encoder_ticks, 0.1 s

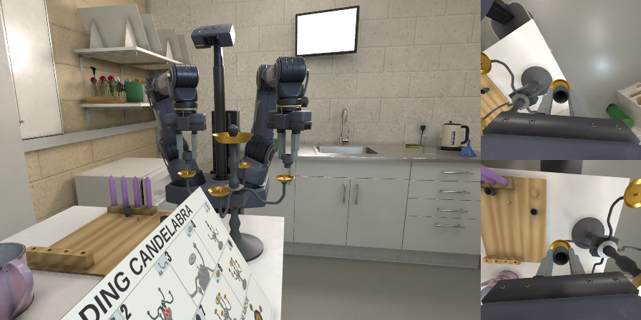R joints -32 46 5 53 -20 93 -151, 517 30 1179, 0 0 -100, -15 99 0, 28. L joints -17 31 -35 60 -3 89 134, 532 323 1185, 0 0 -100, 54 84 0, 28. Torso joints 572. Base. Camera 1299 324 1330, -97 -16 -20, -17 99 -1
1681,2574,2108,2653,1820,3105,327,28,1850,2397,1651,2735,2019,3060,3576,28,572,0,0,2048

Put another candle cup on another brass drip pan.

1682,2576,2108,2650,1820,3105,326,0,1850,2398,1652,2733,2020,3060,3576,0,572,0,0,2048
